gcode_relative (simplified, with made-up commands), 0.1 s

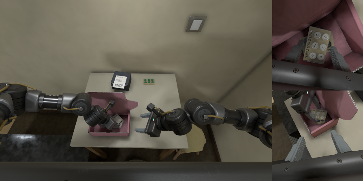R 346 -20 173, 24 64 -73, 93 -36 0, 64. L 405 130 43, 24 -24 -94, -71 -71 0, 64. Base. Head 0 56. Camera 121 0 788, 56 0 -83, 0 -100 0

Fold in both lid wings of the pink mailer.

T2 G91 G1 X-0.1 Y0.0 Z6.6 A-0.5 B-0.5 C0.0 S64.5
